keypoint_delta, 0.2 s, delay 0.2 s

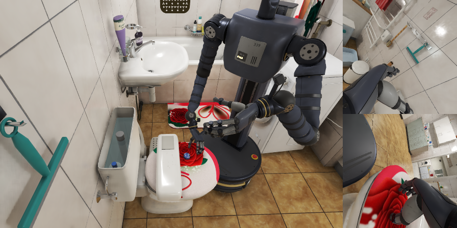R 160 1035 794, -31 85 -44, 75 -6 -66, 64, tips 15 7 124, 21 86 125, 4 87 125, -12 87 122, -28 89 109. L 132 410 459, -91 14 39, 37 -15 92, 96, tips 15 12 123, 21 -106 124, 4 -106 125, -13 -107 122, -28 -104 102. Camera 1507, 0 67 74, 100 -1 0

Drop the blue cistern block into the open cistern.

R496488498504499498498500503t500500500i500500499m500500500r500500500l500500500 L500500500
